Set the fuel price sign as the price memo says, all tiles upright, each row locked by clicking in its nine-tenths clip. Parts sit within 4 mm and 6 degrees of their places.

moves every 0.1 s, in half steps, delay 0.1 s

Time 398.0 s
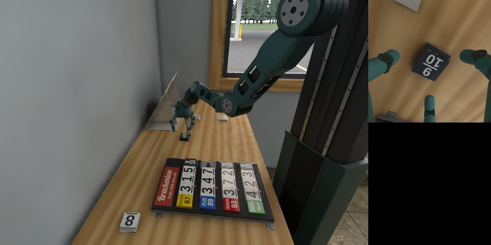C527 R497630481500600500598500480098t500443653i550529653m451528653e545567420

R498530498t500512500i490494500m510494500
R498528498t500512500i490494500m510494500
R500518500t500512500i490494500m510494500
R500510500t500512500i489494500m510494500
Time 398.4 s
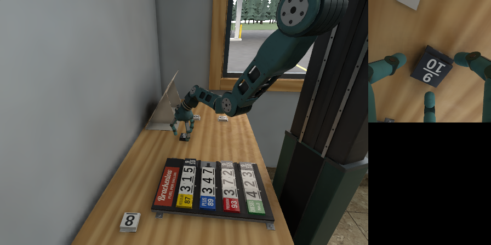C527 R496636481500600500598500480076t500455653i541524653m459523653e544566420

Rt500512500i489494500m511494500
Rt500512500i489494500m511494500
Rt500501499i496498498m504498498
Rt500501498i491495496m509495496
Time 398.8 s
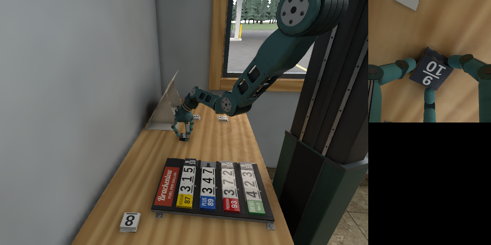C527 R496636481500600500598500480056t500470653i534520654m466520654e544566420

Rt500505497i485491494m515491494
Rt500508497i482490494m517490494
hold
R500494500
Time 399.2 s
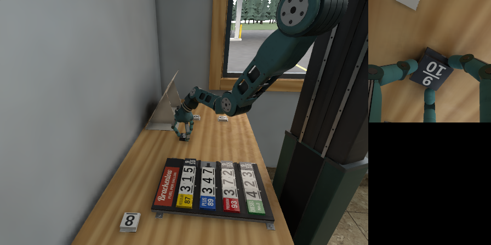C527 R496637481500600500598500480056t500471651i535520653m466520653e544566420

R498470500500492500500
R494446501502478500500
R484446502504446501500
R473458503504414503500
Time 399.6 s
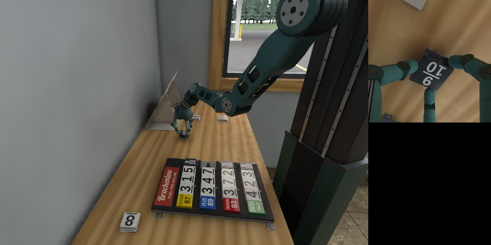C527 R495629481500600501600500493055t500472651i535520653m466520653e543565422

R469476502506400503500
R469490502508398501500
R470494496512398502500
R473492492516398502500
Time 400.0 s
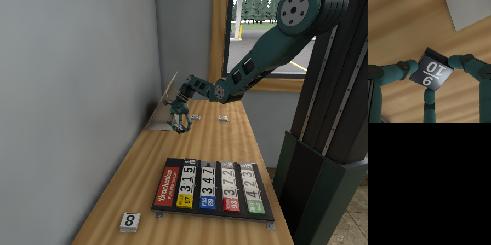C527 R489625482496600506578499563055t500472651i535520653m466520653e535552433

R475490489520398501500
R477488487522398499500
R478490485523400497500
R476494485523400493500
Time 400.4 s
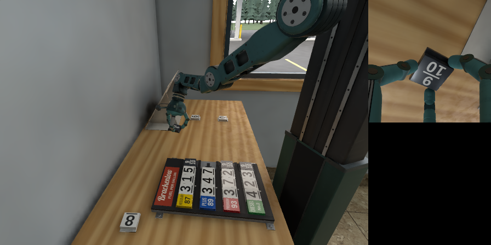C527 R484623480489598515521488597055t500472651i535520653m466520653e529547435

R476494485522400489500
R478492483520400484500
R478494481518400482500
R479496479515400480500
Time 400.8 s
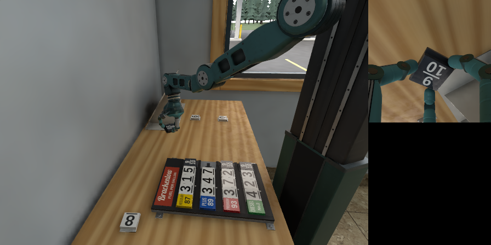C527 R479622477482596520447474581055t500472651i535520653m466520653e521545431

R477496479513400477500
R479498479509400477500
R487504476505400476500
R498510471501400476500
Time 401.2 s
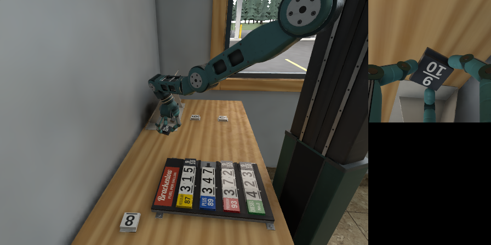C527 R474621472485598514402483508055t500472651i535520653m466520653e514546422

R515512464499406478500
R532510456499414480500
R547510448498422486500
R558508441495428489500
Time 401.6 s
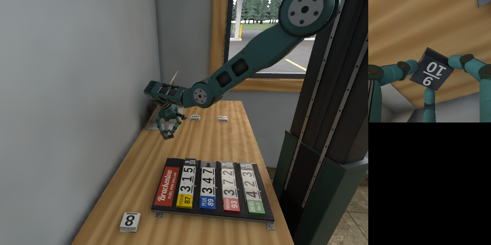C527 R477623464493600506414497449055t500472650i535520653m466520653e519557413

R569506434497434492500
R578506426497440494500
R588506417497448496500
R590504411498456498500
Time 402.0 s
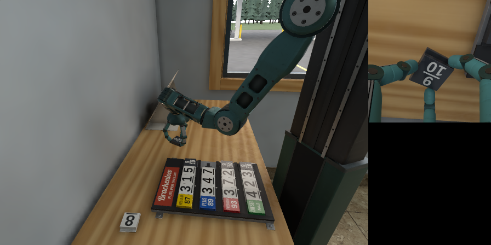C527 R494625448499600501454501411055t500472650i535520653m466520653e544577393

R591504409498462498500
R590506411496468499500
R584510416496474499500
R563520436498482500500
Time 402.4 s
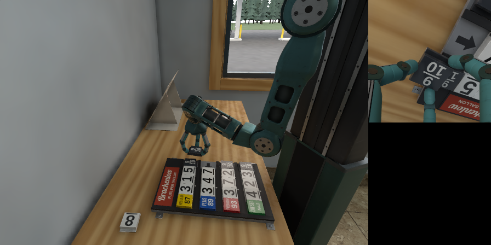C527 R514626428499600500481500402055t500472650i535520653m466520653e569581376

R542526459498488500500
R520518483
R504506497
R498502500
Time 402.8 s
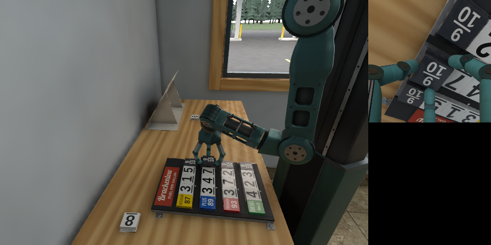C527 R522629421500600499488499401055t500472650i535520653m466520653e577580372

hold
R500502500
R500510500498500500500
R500516500496500499500
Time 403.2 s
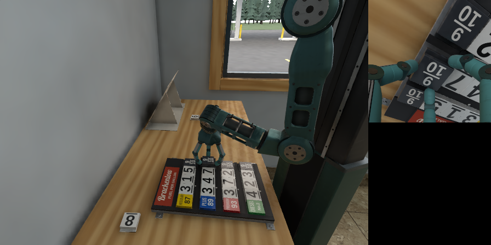C527 R522630421500600499488499401055t500472650i535520653m466520653e577580372

R500516500
R500510500
R502508498
R502508498
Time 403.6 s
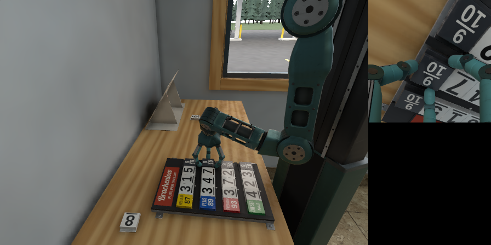C527 R522633421500600497488497401055t500472650i535520653m466520653e577580372

R504506499
R504502499
hold
R504502499
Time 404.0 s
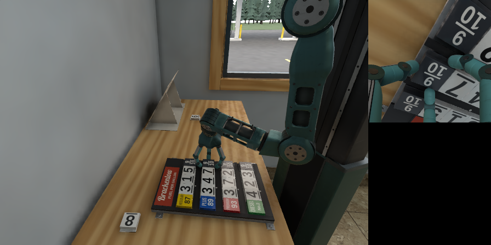C527 R522633420500600497488497401054t500473650i535520653m466520653e578580372

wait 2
R502504498t500503499
R500504498t500498500i488493496m512493496
R500502500t500490502i496498499m504498499
R498500500t500485503i502501500m498501500
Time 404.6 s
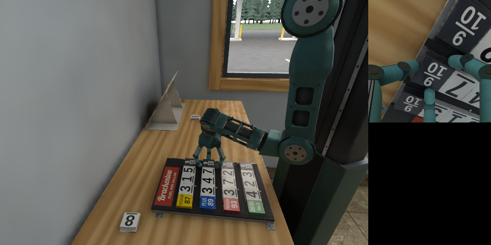C527 R522633420500600497488497401056t500470651i535520653m465520652e578580372

R498498500m498501500
R498492498498500500500i503501500
R499476494492500501500t500498500
R499462490486500502500i501500500
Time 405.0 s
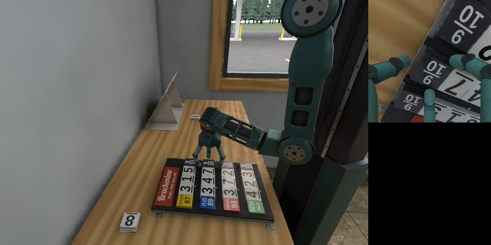C527 R522632420500600496488496401067t500458653i536521653m464521652e577580372

R497466490479500503500
R498478488477500503500
R496490471482500502500
R494500455486500502500
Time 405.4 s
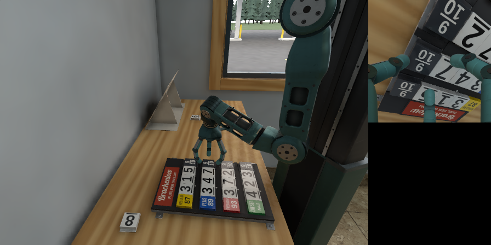C527 R521626415498598480488480403068t500458653i537521653m464521652e574581373

R497510461492500501500
R499516478
R499520490
R501522496
